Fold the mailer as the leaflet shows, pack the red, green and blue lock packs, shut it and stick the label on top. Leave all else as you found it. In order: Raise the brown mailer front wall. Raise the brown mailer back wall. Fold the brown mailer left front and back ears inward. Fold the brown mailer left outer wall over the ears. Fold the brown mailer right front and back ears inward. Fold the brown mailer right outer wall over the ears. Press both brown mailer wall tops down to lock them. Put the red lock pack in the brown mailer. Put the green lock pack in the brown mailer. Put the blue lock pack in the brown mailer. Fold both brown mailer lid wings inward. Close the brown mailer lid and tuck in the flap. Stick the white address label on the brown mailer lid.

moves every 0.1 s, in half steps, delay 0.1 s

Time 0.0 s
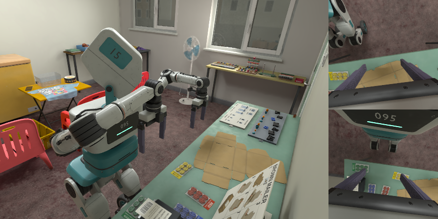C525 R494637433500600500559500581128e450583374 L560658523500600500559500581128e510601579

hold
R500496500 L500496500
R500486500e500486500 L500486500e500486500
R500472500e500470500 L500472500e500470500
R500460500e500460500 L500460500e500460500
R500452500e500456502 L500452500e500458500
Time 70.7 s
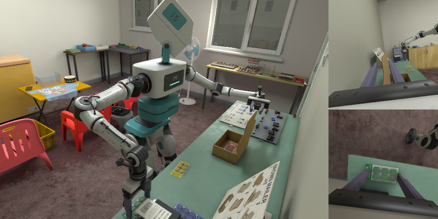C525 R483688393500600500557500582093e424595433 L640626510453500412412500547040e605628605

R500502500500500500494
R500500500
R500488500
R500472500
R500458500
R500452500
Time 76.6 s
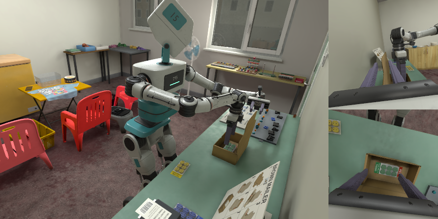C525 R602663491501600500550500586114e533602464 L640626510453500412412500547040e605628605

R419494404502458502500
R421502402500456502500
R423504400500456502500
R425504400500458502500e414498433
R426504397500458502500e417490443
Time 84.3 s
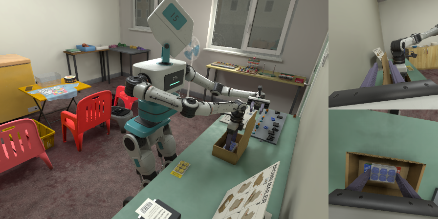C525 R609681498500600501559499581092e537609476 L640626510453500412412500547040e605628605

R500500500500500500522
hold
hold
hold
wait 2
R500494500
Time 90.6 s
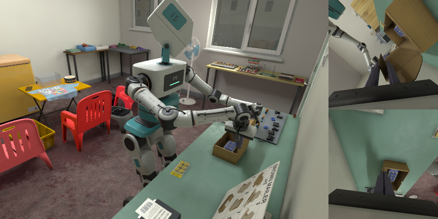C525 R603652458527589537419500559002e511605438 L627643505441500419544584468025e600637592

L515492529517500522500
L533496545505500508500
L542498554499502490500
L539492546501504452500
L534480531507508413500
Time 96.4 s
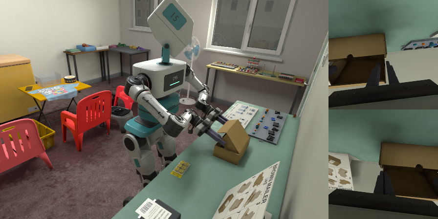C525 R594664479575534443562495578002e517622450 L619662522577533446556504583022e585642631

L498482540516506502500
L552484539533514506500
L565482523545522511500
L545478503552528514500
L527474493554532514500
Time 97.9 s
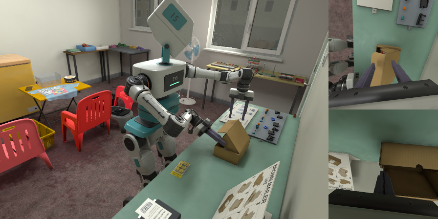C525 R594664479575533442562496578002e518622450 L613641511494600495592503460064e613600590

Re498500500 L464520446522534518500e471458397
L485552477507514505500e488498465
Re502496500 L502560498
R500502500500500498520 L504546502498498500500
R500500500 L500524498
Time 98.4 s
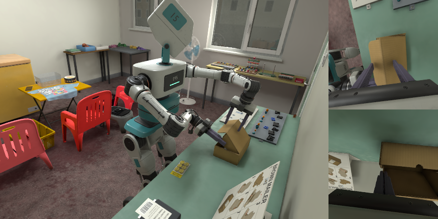C525 R594664479575533442562496578002e518622450 L607650502483598512580520443073e609592568

L500510498
hold
hold
R489496507
R473490515
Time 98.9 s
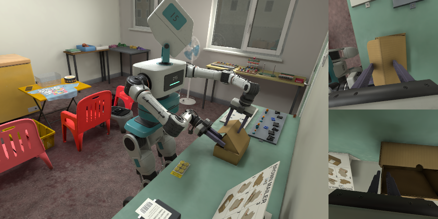C525 R594664479575532442562495578022e518622450 L607652502483598512580520444073e609594568

R458484525
R449480528e505502508
R450486499e490494485
R455494453e463484454 L500502500500500500488
R467500417e442474434 L500508502495500490500
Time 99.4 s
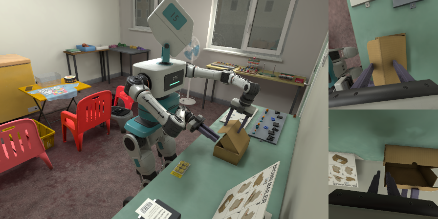C525 R582660482575533443562495578022e517622450 L607652502483598511580520444073e609594568

R482500409e436466433 L498516502486500479479
R493500436 L498522502476500468500
R499500474 L500526502472500461474
R500500496 L500526502471500457500
L502524500471500457497
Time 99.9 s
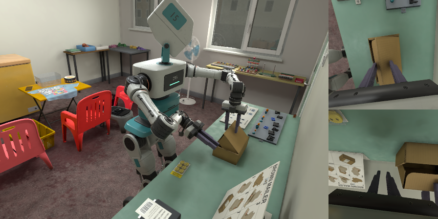C525 R578660466575532442562495578022e505616437 L607657502510599493581488443047e612595580

L504520498474500465500
L502518498479500472500
L502512498488500483500
L502506498495500492500
hold
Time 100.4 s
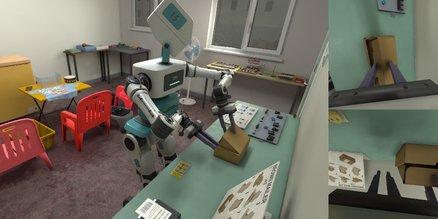C525 R578660466575532442562495578022e505616437 L607661502536590475574456448045e613598588

hold
R485500488483494512503 L500510500495500492500
R469500471466486524500 L498520502490500485500
R453498459451480533500 L496522504490500485500
R444498452440476541500e452472467 L496520504495500490500
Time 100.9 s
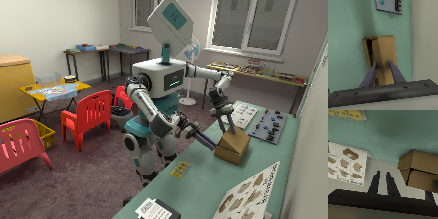C525 R574660462575531442556516581025e503613435 L606663502542585470570448451045e613600588

R440498448434476543500e425492462 L495518507512500515500
R438498448434476543500e408502464 L493516509531500541515
R438498448434476543500e394498465 L489512509538500554500
R438498448434476543500e380498473 L481514512538500554525
R436498445434474543500e361490483 L481514512529500543500
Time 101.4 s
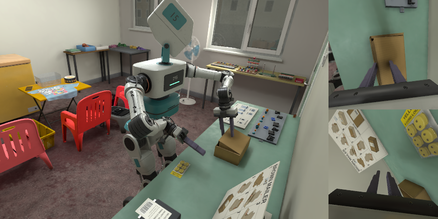C525 R557659448577527442519577561025e482609425 L604667504518598487580478444053e613599586

R429498441436476543500e341484495 L485514508519500530500
R421500438446480536500e318476514 L490520505
R412500433459484529500e309464541 L494522503505500506500
R406502430478490519500e324450563 L496518502
R404504430493496511500e351440573 L498512502
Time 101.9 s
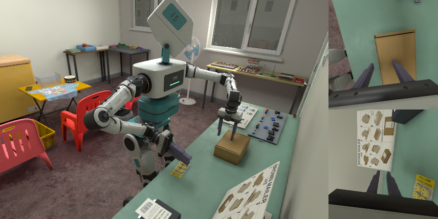C525 R536659432579526444481597518025e438604427 L601671506500600500582500443070e612601581

R406506430501500506500e382436577 L500510500
R406506432502500504500e410436576 L500504500500500500474
R404508432502502504500 L504478500
R404508432505502506500 L518448498
R406504432 L561436489
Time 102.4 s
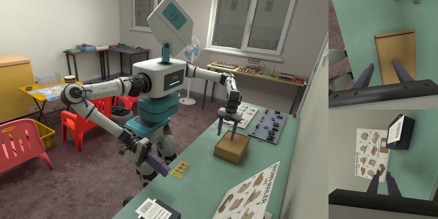C525 R510661413578530445475595518025e407587447 L602668506500600499582499443070e612601581

R408506434502500504500 L597446485
R423506444502500504500 L599464485
R441504456502502504500 L581476487
R467502477 L546488493
R489500493 L516496496
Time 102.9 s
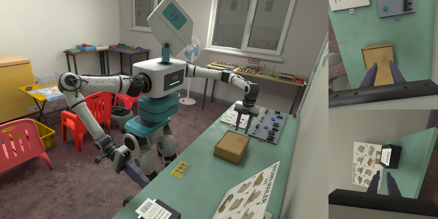C525 R489662398576535445472594520025e400578458 L624657502499600500582500443044e612595577

hold
hold
hold
hold
R494512479493500489500
R487528453485500477500
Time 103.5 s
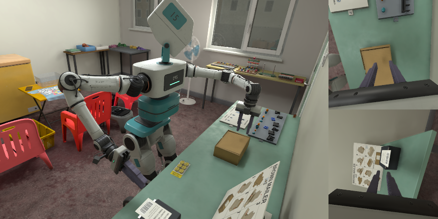C525 R489662398576534445472594520025e400578459 L624657502500600500582500443044e611595576

R485540433481500472500
R494540424479500470500
R517524436484500480500
R537508454493502493487
R527500475 L500500502
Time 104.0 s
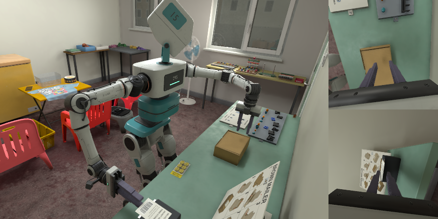C525 R488670382582508443494600505025e416594439 L624657502500600500582500443044e611595577

R511500491
hold
R500502500500500500488
hold
hold
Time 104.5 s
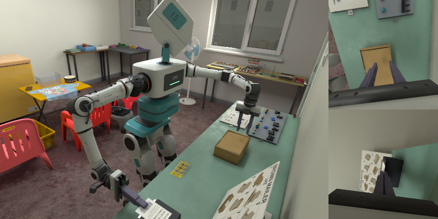C525 R492670379581506442495600504000e418595437 L624657502500600500582500443044e611595577

hold
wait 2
R498504500
R498496500504500504500
R498484500507500505500
R498462500511500513500
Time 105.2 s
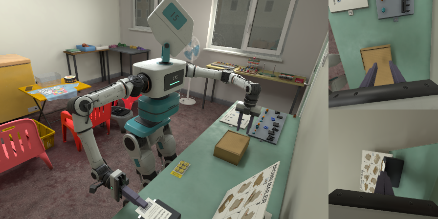C525 R492670379581507442494600505000e417595438 L624657502500600500582500443044e612595577

R496448500514500521500e446436556
R489434507510500515500e459432551 Le498496500
R487438513e467448546
R491458507e479474530
hold
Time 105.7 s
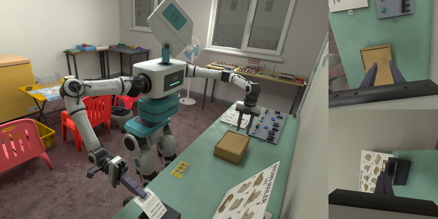C525 R490656380579521443483598513000e405581451 L624657502500600500582500443044e612594577

hold
hold
R527500525
R558500548
R580500566
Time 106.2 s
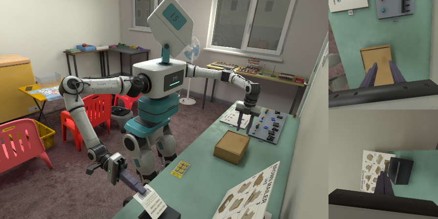C525 R492654382580521443484598512000e404580452 L624657502500600500582500443044e612594577

R589500575
R593500578500498500500
R595502578
R595502578
R593500578
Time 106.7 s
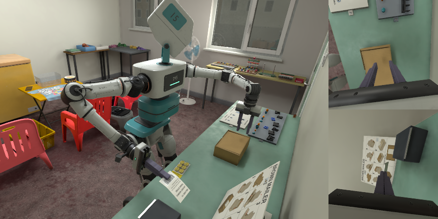C525 R515654402580521443484598512000e409587445 L624657502500600500582500443044e612594577

R593500578500498500500
R593502578
R593502578e603564445
R593500578e618570455
R593498580e627570466
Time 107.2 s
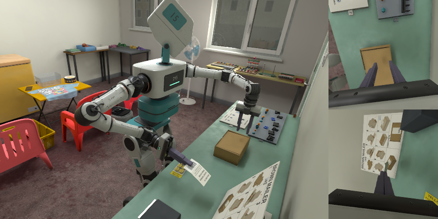C525 R541655423580521444484598513000e430603430 L624657502500600500582500443044e612594577

R588502585e633572481
R582500590e636570497
R577500596e636568515
R575498598e634564532
R575498598e630560546
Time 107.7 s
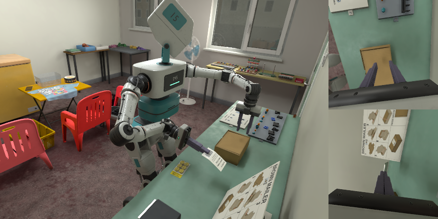C525 R564654447580520444484598512000e466622427 L624657502500600500582500443044e612594577

R575500598e621554559
R573500601e614546570
R573500601e605536577
R573498601e598528584
R573498601e588522589
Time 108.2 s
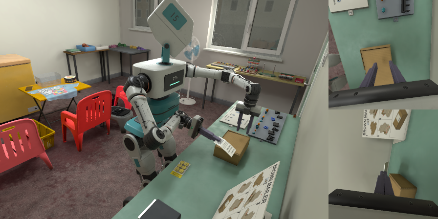C525 R585654474580520444484598512000e499635444 L624657502500600500582500443044e612594577

R571500597e576516590
R561510582e555512579
R545518561
R524514534
hold
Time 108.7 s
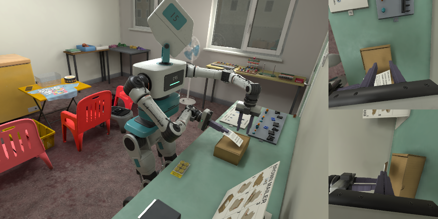C525 R602656497580520443484598512000e517640466 L624657502500600500582500443044e612594577

hold
R500500500
R502502500 L500500498500500500468
R506512497502500502500 L492502485
R506526495503500506500 L484506468
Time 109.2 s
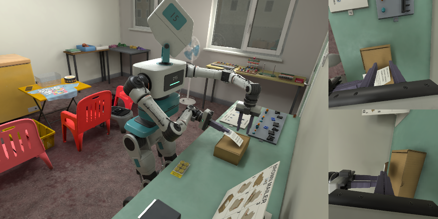C525 R603657498580520444484598512000e517640468 L624657502500600500582500443044e611594576

R500532498505500510500 L477510452
R494534503509500513500 L472512445
R492530505509500513500 L474526448
R492524505509498511500 L482540462
R496514504 L492546481
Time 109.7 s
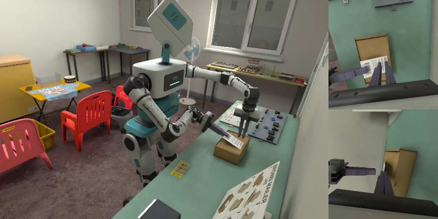C525 R602665498578531445475595518000e516642468 L618661490500600500582500443012e607596565

L497542492
L498532498
R500500500 L500524500
L502518502e500502502
R500500500500500502513 L502514502
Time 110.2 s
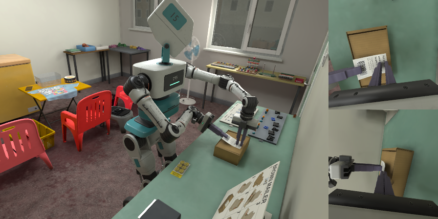C525 R602666499578534447473594520000e515643468 L617671487500600500582500443012e606601562

hold
R500500500500502500500 L500514502
hold
hold
hold
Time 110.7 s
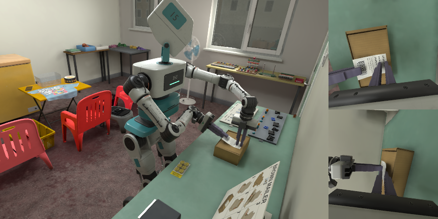C525 R602666499577534446472594520013e515642468 L617671487501600499582499443012e606600562

R494500503
R473490515502498504500
R450480520505496506512e495502487 L500512502
R434478483502486502500e467492435 L500498502
R427480440500474500500 L498484504502500502515
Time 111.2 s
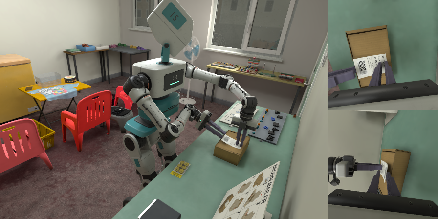C525 R596664502577537448470593521025e514643467 L617671487501600499582499443012e606601562

R428480415498466498500 L481474512
R432480413498466496500 L462474524
R441486424498472496500e369426390 L452492535
R453490441500478498500e387430424 L450510538
R474494465500488498500 L465522526
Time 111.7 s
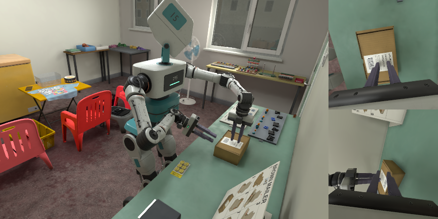C525 R578659482589535471467594511025e485630434 L610666492501600500582499443027e608599568

R491498487500496500500 L485526512e503504508
R500500498 L496526502e500502502
L500520500e498510500
L498516498e498510498
hold
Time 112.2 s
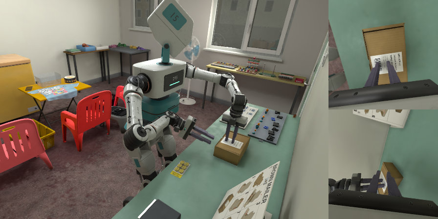C525 R574658478591534476467594509025e476624429 L606671496501600499582499443027e609601571

L498518500
hold
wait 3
R504502498
hold
hold
